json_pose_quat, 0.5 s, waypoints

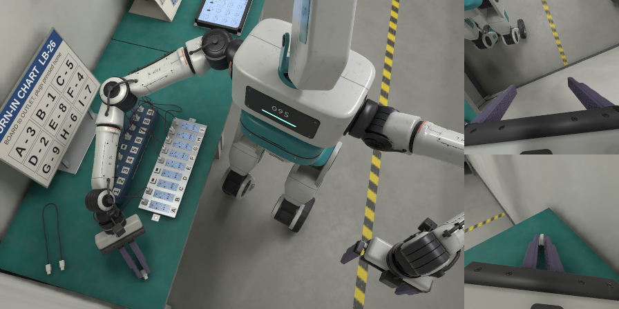R 634 -156 25, 34 62 -70, 88 -48 0, 14. L 363 376 259, 0 0 -100, 0 100 0, 128. Base. Camera 646 137 1183, -37 -20 -91, -51 86 2
{"right": {"position": [0.634, -0.156, 0.025], "rotation": [0.195, -0.795, -0.470, -0.331], "gripper": 0.014}, "left": {"position": [0.363, 0.376, 0.259], "rotation": [0.000, 0.000, -1.000, 0.000], "gripper": 0.128}, "base": [0.000, 0.000, 0.000]}

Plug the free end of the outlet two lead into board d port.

{"right": {"position": [0.585, -0.182, 0.117], "rotation": [0.088, -0.832, -0.513, -0.190], "gripper": 0.000}}
